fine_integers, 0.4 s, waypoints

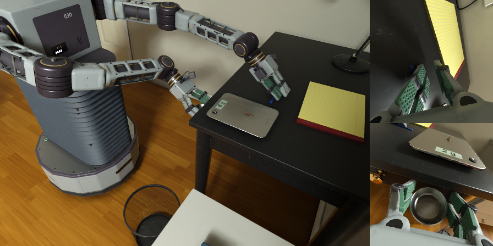R 710 130 705, 83 1 -56, 1 -100 -1, 77. L 958 311 778, 77 -1 -64, 64 0 77, 23. Camera 1074 -563 1335, -40 62 -67, 84 55 1
71049,12972,70507,-27628,-31,-14726,7723,95778,31093,77779,17033,16941,7868,2272

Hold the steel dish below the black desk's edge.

71066,12985,70486,-27632,-32,-14721,6784,94822,31101,77760,17361,17299,7438,2314
